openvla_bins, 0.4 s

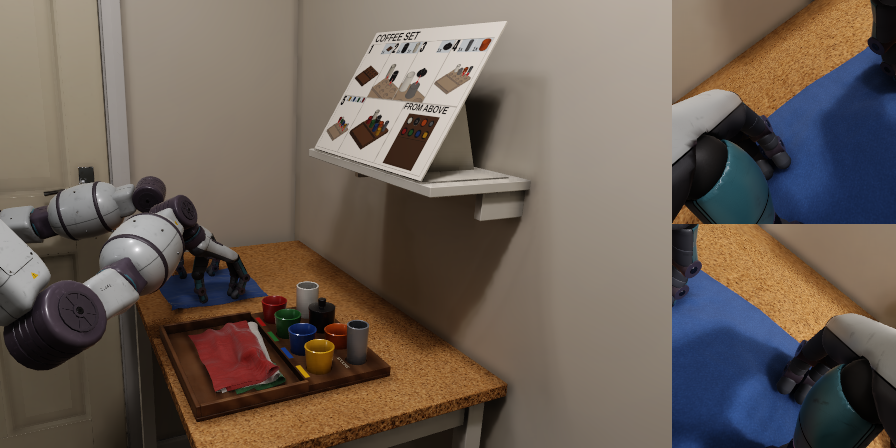R -300 177 1437, -4 96 26, 82 -12 56, 56, tips 22 20 153, 30 96 154, 6 96 154. L -392 133 1592, -4 97 25, -90 8 -42, 57, tips 22 -20 153, 30 -97 154, 5 -97 154. Base. Camera 570, 4 -97 -26

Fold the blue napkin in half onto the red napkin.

128 128 128 128 128 128 71 128 132 128 128 124 128 128 124 128 128 129 128 128 128 128 79 128 124 128 128 132 128 128 132 128 128 128 128
